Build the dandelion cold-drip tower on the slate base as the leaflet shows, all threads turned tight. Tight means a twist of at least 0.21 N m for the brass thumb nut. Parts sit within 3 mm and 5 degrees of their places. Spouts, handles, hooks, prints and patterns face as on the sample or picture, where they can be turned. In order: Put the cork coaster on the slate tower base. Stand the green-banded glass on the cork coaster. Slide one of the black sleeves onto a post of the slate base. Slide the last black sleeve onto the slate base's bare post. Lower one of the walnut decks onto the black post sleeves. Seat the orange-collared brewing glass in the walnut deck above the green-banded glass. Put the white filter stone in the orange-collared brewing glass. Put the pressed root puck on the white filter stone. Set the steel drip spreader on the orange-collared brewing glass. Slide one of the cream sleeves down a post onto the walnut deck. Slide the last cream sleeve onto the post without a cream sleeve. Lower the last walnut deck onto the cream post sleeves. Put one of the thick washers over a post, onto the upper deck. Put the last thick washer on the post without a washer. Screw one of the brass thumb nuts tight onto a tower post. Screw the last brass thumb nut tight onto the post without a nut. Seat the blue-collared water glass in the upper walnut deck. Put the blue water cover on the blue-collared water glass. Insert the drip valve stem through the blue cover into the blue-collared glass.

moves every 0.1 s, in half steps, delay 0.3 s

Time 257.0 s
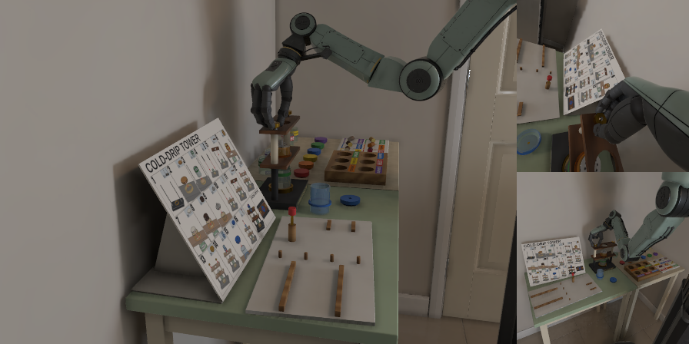C518 R509572586501600499418500443019t519537648i532574650m508574649r487548576e601544569

R498498498502576502500r500501497
R496498498502572500500
R496498498502572500500t507527491m501489496r500501497
R496498498502574500500
R496498500502572500500
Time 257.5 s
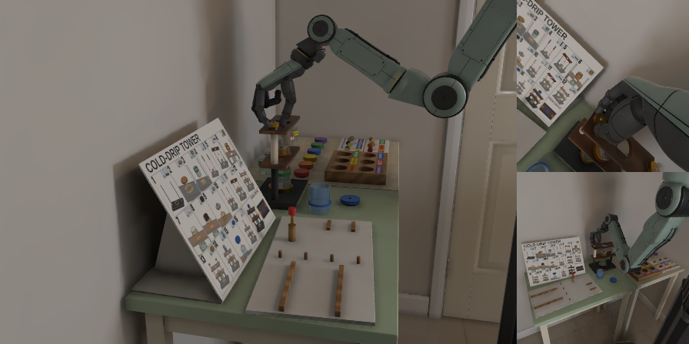C518 R509572586500600499401500514018t517537648i532574649m507574649r487549571e611552557

R496498500500566500500t508526491i497488496m499489495r500502499
R496498500500558500500t508525491
R496498500502552500500t508525492m499490496
R496498500502548498500
R496498500500544498500t508526491
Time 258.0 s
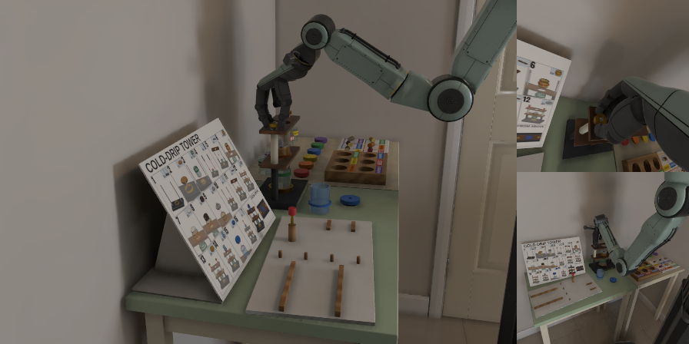C518 R509572586500600499431500572018t517537648i532573649m508574649r487551568e609552550

R498498502500538500500
Rt511525492i498490497m500488495
hold
R500498502500504498500
Rt513524492
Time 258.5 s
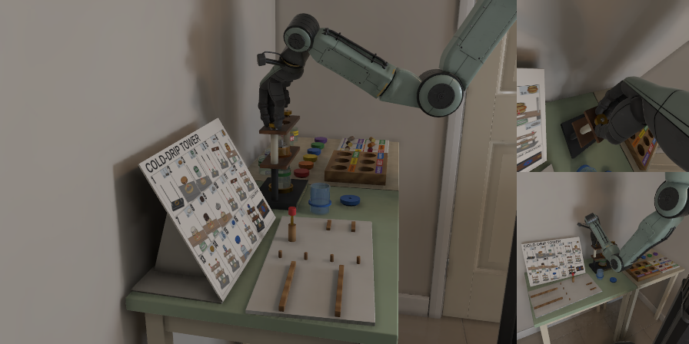C518 R508572586500600500467500594018t515537648i531572649m507575650r487552568e601549548

hold
Rt509516496i498494498m500492497
Rt501504499i499499499m500498499
Rt499500500i500501500m500501500
Rt499500500
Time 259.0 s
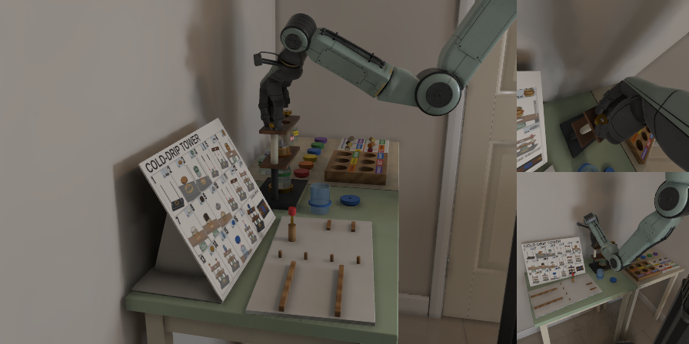C518 R508572586500600500469500595018t516537648i532572649m507576650r487552568e600548548

R502498502500500500500t501500500i500501500m500501500
Ri500501500m500501500
Rt501498499i500504500m500504500
R500500500t502494499i500510500m500507500r500498504
Rt504493500i499510500m500505500r500497507
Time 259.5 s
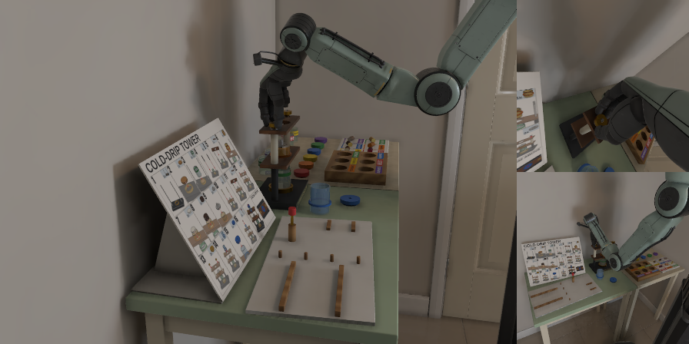C518 R508572586500600500469500595023t514534649i532574650m508577650r487552568e600548548

Rt504496500i499506500r500497508
Rt502500501i499501500r500499506
Rr500499505
hold
hold
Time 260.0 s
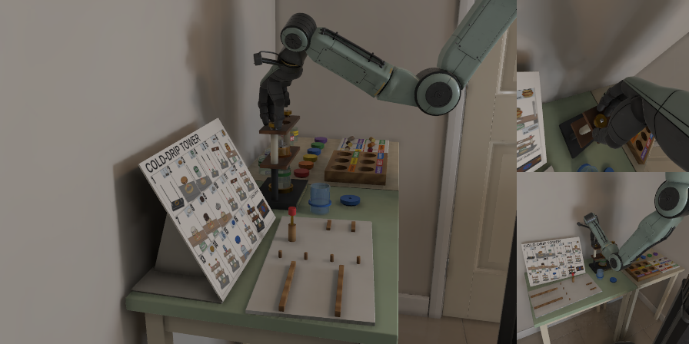C518 R508572586500600500469500595038t518527648i531584650m508583650r487549574e600548548

R500480500t500499500i500501500m501501500r500500501
R504460498t500496500i500504500m501505500
R528448491500494500500t500492500i500508500m500508500
R553450482500488500500t501490500i500510500m500510500
R575476475500486500500t501489500i500510500m500510500
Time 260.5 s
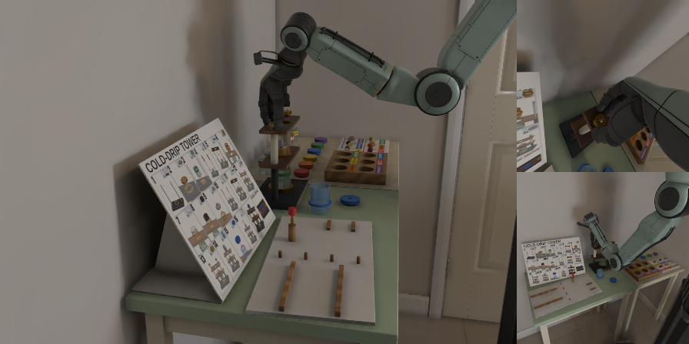C518 R508571586500600500469500595036t519528649i531584650m508583650r487548579e599548548

R587508472500484498500m500507500
R581542474500484498500t500496500
R567566477500484498500
R551582482500486498500
R539590486500488500500
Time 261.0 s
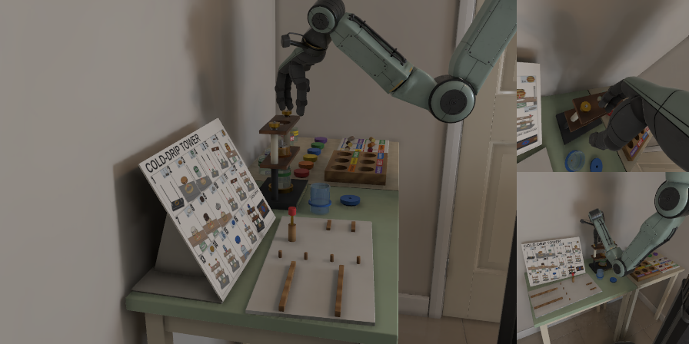C518 R523562581500600500460500592062t520515649i531597650m508597650r487548580e610553546

R530594489500488500500
R522596493500490500500
R514596495498490500500
R508592498498492500500
R504574500500494500500
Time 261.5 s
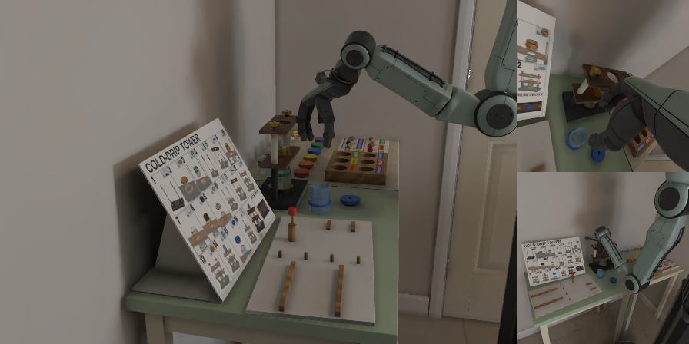C518 R537584576500600501448500585065t520514649i531598650m508598650r487548580e635560543

R502552500500494502500
R500526500
hold
hold
hold
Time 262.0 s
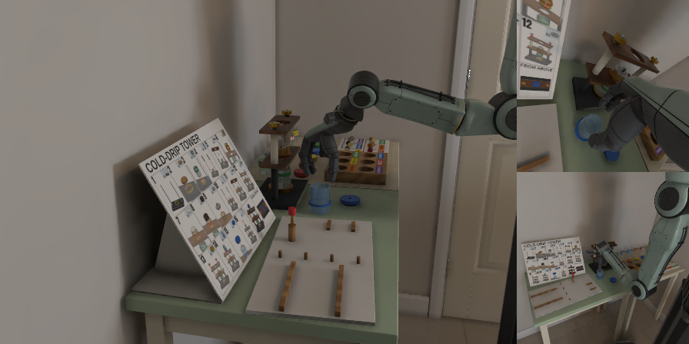C518 R539606576500600500442500581065t520514649i531598650m508598650r487548580e644561542

R500500500
R500510500
R500528500
R500538500
R500540500
R500530500
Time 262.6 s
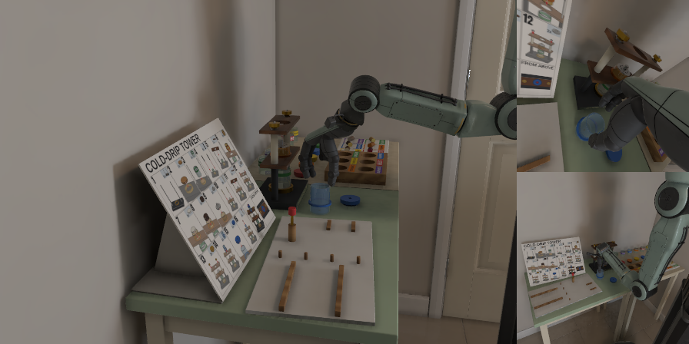C518 R539607576500600500441500581065t520514649i531598650m508598650r487548580e645561542

R500514500
hold
hold
hold
hold
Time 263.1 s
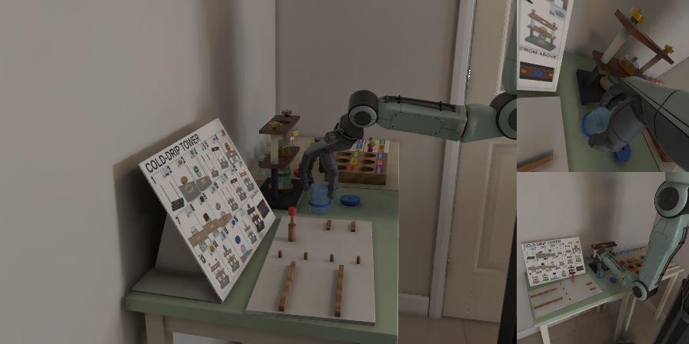C518 R539616576500600500441500581065t520514649i531598650m508598650r487548580e645561542

Rt500505500i500497500m500496500
Rt500506500i500495500m500495500
Rt500506500m500495500
Rt500504500i500495500m500495500
Rt500504500i500495500m500495500
Rt500504500m500495500
Rt500499500i500496500m500495500
Ri500496500m500499500
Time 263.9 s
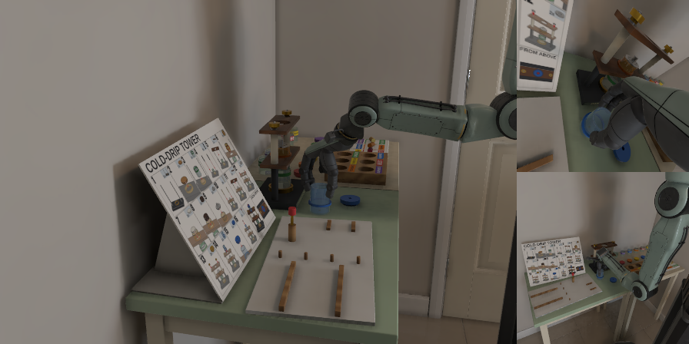C518 R539616576500600500441500581053t520520649i531592650m508592650r487548580e645561542

Rt500503499i500499500m500499499
Rt500512499i500499500m500498499r500500498
Rt501517497i499497499m500494498r500500496
Rt501516497i499494499m500493498
Rt501515497i499492499m500491498r500500496
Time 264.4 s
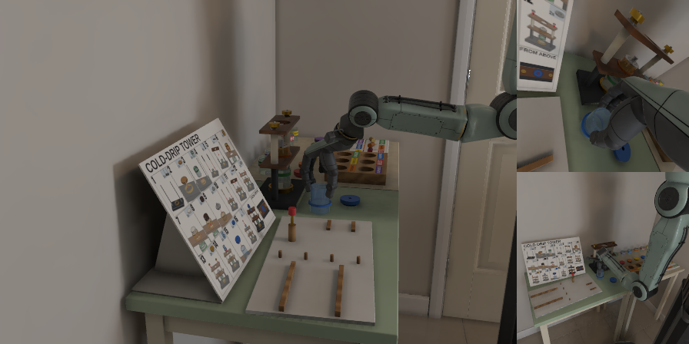C518 R539616576500600500441500581048t520521649i531588650m508588650r487548580e645561542

Rr500500497
Rr500500497
Rr500501497
hold
R500488500r500501497
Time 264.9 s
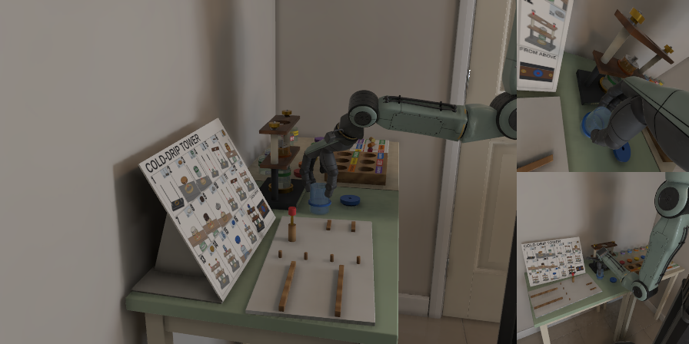C518 R539616576500600500441500581045t520524648i531588650m508588650r487548574e645561542

R500464500502496500500
R498436500502490500500r500501497
R498412502500484498500
R496398506500480498500
R492396510500478500500r500502499
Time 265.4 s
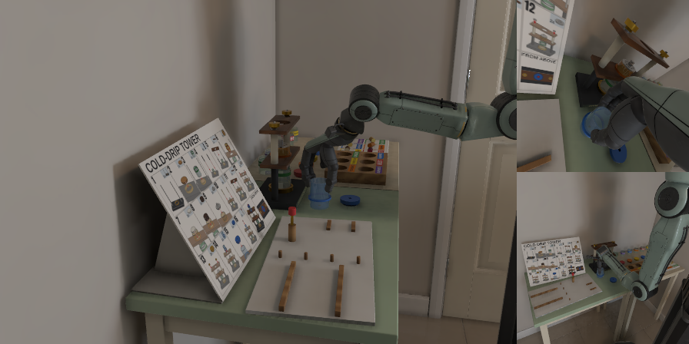C518 R539613576500600500440500580045t520524648i531588650m508588650r487550570e645561542

R489396515500476500500
R485398519500474498500
R479400523500474498500
R475402529498472500500
R470408539498470500500
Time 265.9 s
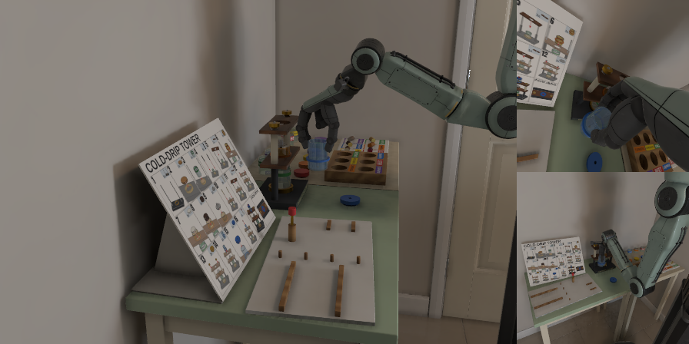C518 R536583578500600501424499566045t520524648i531588650m508588650r487552567e641561543

R462414548500468498500
R454426556500466498500
R449442562500466500500
R447468566500466500500
R447496568500466502500
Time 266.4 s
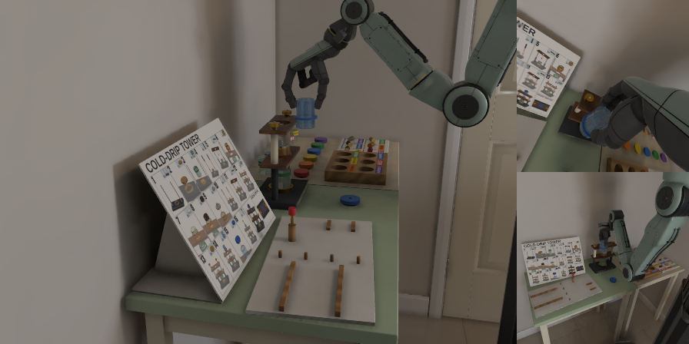C518 R528558588501600500409500541045t520524648i531588650m508588650r487552567e621556553

R454520556500470502500
R473536533500480502500
R489534515500488502500
R496518502
hold
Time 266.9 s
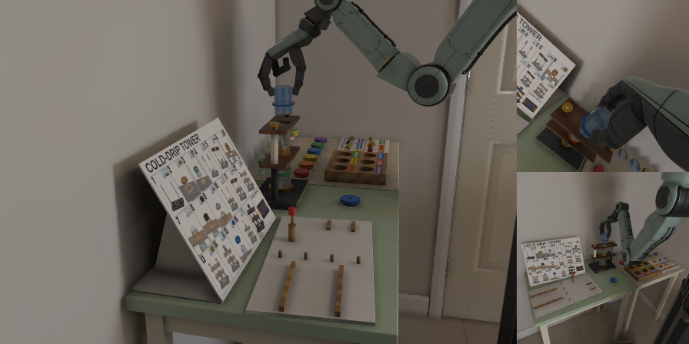C518 R515555605501600500401501511045t520524648i531588650m508588650r487552567e605547569

hold
hold
R502502500
R504506500500500502500
R504510500500500504500
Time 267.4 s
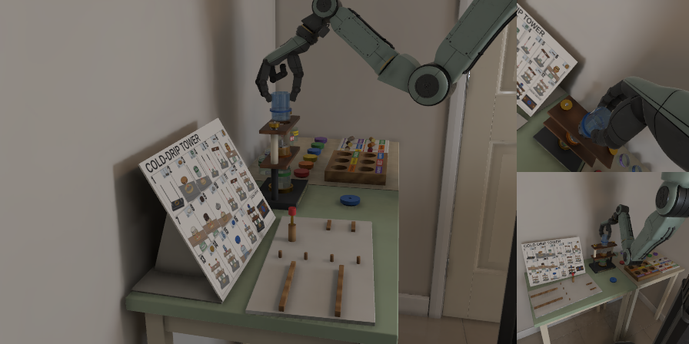C518 R514559606500600500400500507045t520524648i531588650m508588650r487552567e606547570

R502510500
R500510502
R500510500
R500510500
R500510500
